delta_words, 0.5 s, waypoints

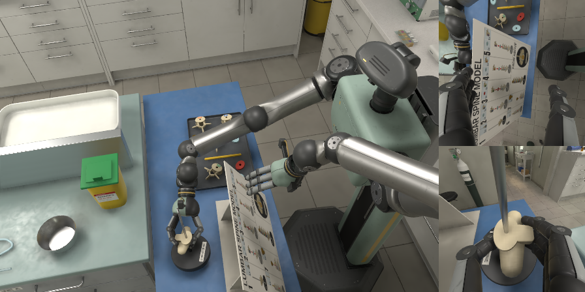R -164 1171 505, -3 40 -92, -100 -1 3, 31, tips 0 -23 144, 23 24 145, 0 25 147, -23 24 146. L 120 952 584, -28 93 23, 96 25 13, 126, tips 0 76 145, 23 -74 147, 0 -74 147, -23 -74 147. Base. Camera 1274, -3 79 61, 100 4 0

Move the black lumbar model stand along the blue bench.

R left 74 up 11 away 177 tipaway 7 ccw 5 tipleft 4 close 15t500523490i500496499m500485496r500486496 L right 1 away 1 tipaway 0 B500500500
